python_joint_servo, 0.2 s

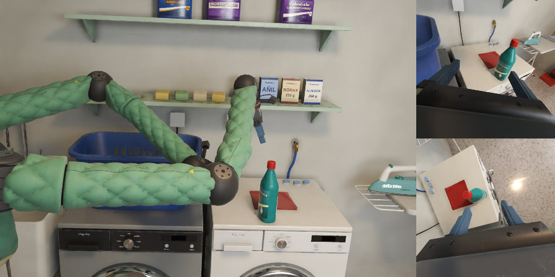R joints 81 32 -55 73 -130 107 79, 1015 -330 400, 31 -22 -93, -78 -62 -11, 66. L joints 106 -6 -119 87 37 -88 -66, 883 -240 274, 93 22 -29, 21 -97 -9, 110. Torso joints 743. Camera -181 -1146 786, 71 65 -27, 68 -73 4
right.servo_j([1.422, 0.564, -0.961, 1.277, -2.263, 1.863, 1.381])
right.gripper.move(0.066)
left.servo_j([1.842, -0.097, -2.073, 1.516, 0.647, -1.539, -1.154])
left.gripper.move(0.110)
torso.move(0.743)

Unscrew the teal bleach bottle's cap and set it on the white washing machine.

right.servo_j([1.457, 0.490, -1.044, 1.136, -2.307, 1.856, 1.460])
left.servo_j([1.791, -0.119, -2.108, 1.409, 0.570, -1.395, -1.157])
